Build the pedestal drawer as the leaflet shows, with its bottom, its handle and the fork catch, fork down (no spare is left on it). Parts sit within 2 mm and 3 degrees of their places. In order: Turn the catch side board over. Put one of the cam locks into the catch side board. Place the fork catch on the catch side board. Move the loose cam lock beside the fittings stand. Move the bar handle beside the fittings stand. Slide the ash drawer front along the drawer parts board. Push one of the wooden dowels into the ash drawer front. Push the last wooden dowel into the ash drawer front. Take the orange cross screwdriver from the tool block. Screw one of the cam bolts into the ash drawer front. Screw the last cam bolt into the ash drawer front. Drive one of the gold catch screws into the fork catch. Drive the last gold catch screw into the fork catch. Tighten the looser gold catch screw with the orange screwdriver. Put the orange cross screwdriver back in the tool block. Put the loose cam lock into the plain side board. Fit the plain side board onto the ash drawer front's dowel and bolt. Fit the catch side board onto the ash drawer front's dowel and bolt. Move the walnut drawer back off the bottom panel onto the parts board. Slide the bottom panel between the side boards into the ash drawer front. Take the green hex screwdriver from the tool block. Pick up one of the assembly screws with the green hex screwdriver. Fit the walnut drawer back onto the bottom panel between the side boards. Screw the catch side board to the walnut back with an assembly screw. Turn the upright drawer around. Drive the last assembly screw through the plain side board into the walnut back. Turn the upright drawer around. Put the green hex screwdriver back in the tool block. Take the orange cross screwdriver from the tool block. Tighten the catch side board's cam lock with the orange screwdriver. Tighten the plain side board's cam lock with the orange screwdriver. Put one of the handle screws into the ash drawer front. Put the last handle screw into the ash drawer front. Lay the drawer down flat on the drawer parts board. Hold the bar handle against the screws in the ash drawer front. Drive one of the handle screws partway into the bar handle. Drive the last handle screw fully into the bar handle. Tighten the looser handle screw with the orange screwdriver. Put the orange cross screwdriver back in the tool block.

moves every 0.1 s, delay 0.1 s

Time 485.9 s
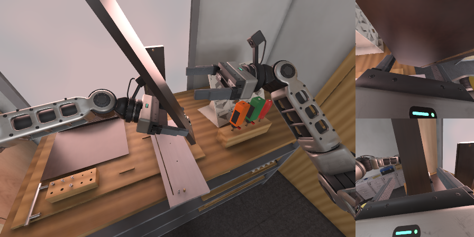C542 R509537325400501491491501600107e596577280 L507568323594534508508501400087e396548277

R513532528496503491468 L502510487503514505500
R515537533496504489500 L501511486503517506500
R515538534496504488500 L501512485503517506500
R514539533497504487500 L501512485504517506500
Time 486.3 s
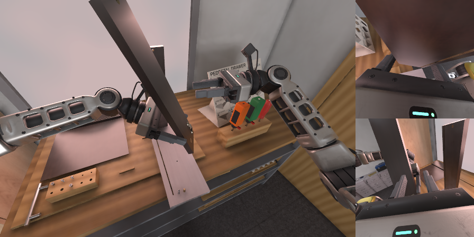C542 R514550336401513495496507600044e597575281 L508572318591540491488505401087e400550280

R511539532497504486500 L501512485504517507500e513496511
R504540528498503485500 L500512486504517507500e514494512
R495541522499503485500 L500512486504517506500e514495511
R486542517499503484500 L499511485503517506500
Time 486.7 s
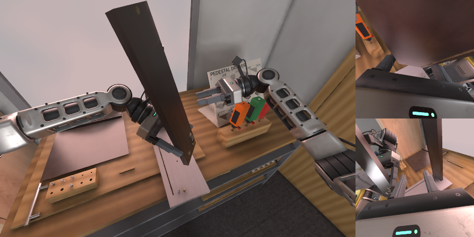C542 R518570351407536499503512599044e593571287 L508579311580551469459509409087e407549285

R481542514500502484500 L499512485503517507500
R479543513501502483500 L500512486504517506500
R479543513501502483500 L500512487504517506500
R479542512502502483500 L499512487503517507500
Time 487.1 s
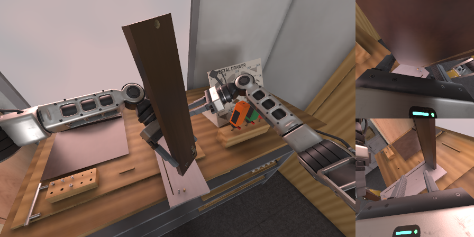C542 R511587357416555501508510599044e586570292 L508584305567559454439509422087e412549289

R480542512502502482500 L499511487503517506500
R482541512502502482500e474493513 L498511487504517506500
R483539512503502483500 L498511487504517506500
R487539509503501487500 L499511488504517506500e520494508
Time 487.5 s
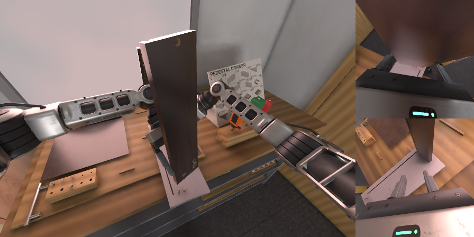C542 R502606362434575505513505599044e575568297 L508589299547567443419506441087e421548293

R491538505502501491500 L499512488503516506500e519493507
R496532503 L499514491502513505500
R498524501 L499515494502509503500
R500518500 L499517497501505502500
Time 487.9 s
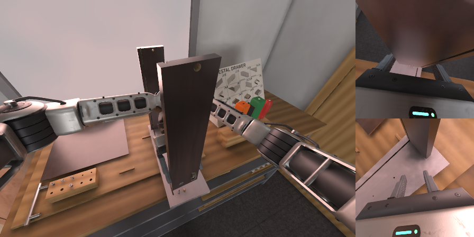C542 R498622365445583508515500599044e565569299 L507595294526574438408501462087e429546295

R500513499 L499518500
R501515499 L499515501
R501516499 L500510502
R500516499498500498500 L500504502
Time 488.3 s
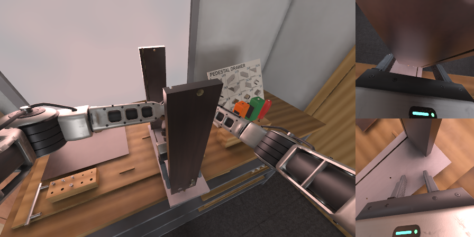C541 R498625366444583509515499599044e563571299 L507603294522575438406500466087e431550296

hold
hold
hold
hold
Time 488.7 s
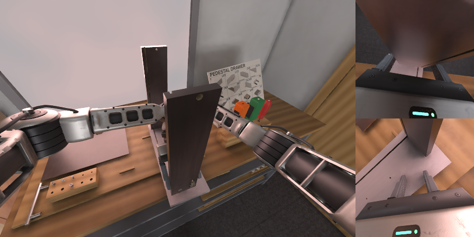C541 R498625366445583509515499599044e563570300 L507604294522575438406500466087e431550296

L500499503
L499499504
L499499504
hold
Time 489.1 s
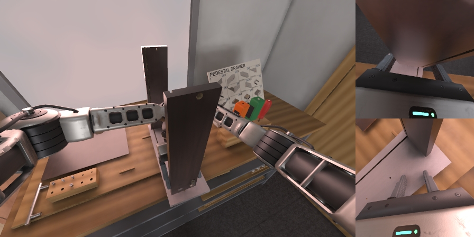C541 R498625366445583509515499599044e563570300 L507604294522575438406500466087e432550296

hold
R500514498
R500511498
R500507498
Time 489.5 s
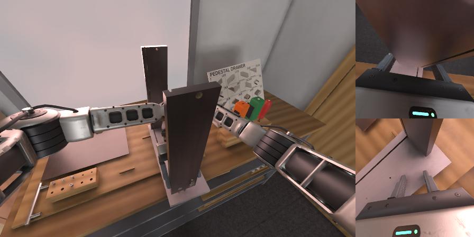C542 R498625366445583509515499599044e563570299 L507604295522575438406500466087e432550296

R500502498
R500499498 L500499501
R499496498
R495495497
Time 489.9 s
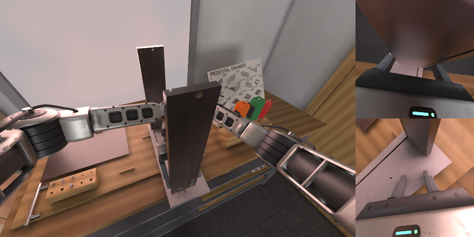C542 R498624365446584508515500599044e564570299 L507604294522575437406500466087e432550295

R491496497
R488499495
R486500494
R487501494
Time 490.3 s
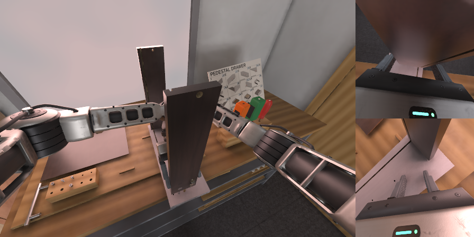C542 R494623364446584508515500599044e563570299 L507604294522575437406500466087e432550295

R490501496
R494504498
R498508499
R499510499
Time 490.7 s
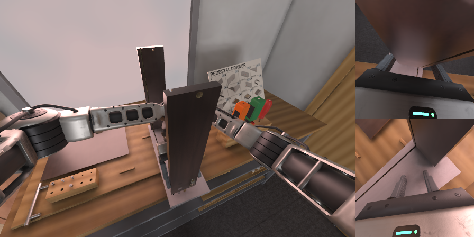C542 R490624362446584508515500599044e561571299 L507604294522575437406500466087e432550295

R500512499
R500515499
R500516499
R500517499
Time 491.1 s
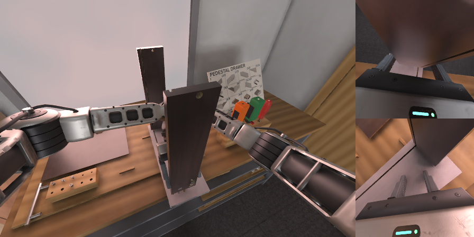C541 R489625363445583510515498599044e560572299 L507604295522575438406500466087e432550296

hold
hold
L500500503
L500501503499501500500
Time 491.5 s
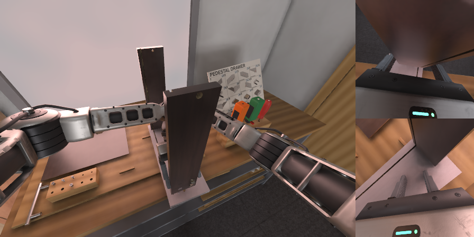C541 R489625363445583510515498599043e560572299 L507604295522575438406500466087e432550296

L499503503
L499505503499501500500
L499505503
L499505503
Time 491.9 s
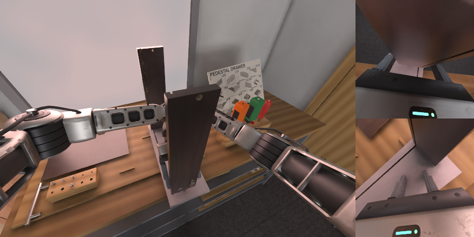C541 R490625363445583510515498599043e560572299 L507605295521575437405499468087e433551296

L499505503
L499506503
L499507503
L499507503
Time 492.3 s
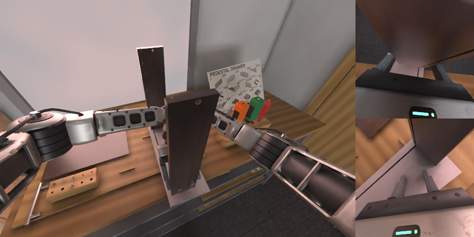C541 R489625363445583510515497599044e560572299 L507608295521574437405499467087e433553296

L499507503
L499507503
L499507503
L499507503
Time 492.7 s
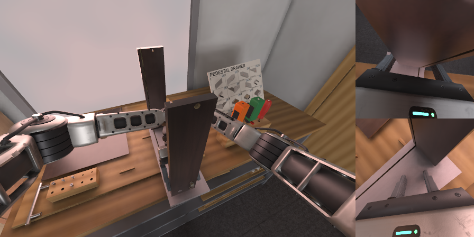C541 R490625363445583511515497599044e560572299 L507610295522574437406499467087e433554296

hold
hold
hold
hold
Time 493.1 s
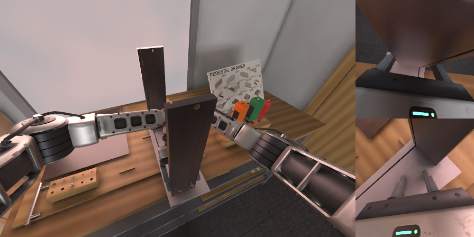C541 R490625363445583511515497599044e560572299 L507610295522574437406499467087e434554296

hold
hold
L499507503
L499509503
L498512503
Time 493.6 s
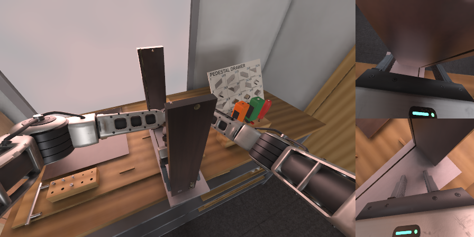C541 R490625363445583511515497599044e560572299 L507610295522574437406499467087e434554296

L497514503e501503499
L496517504e501503499
L495519504
R500516499 L495519504
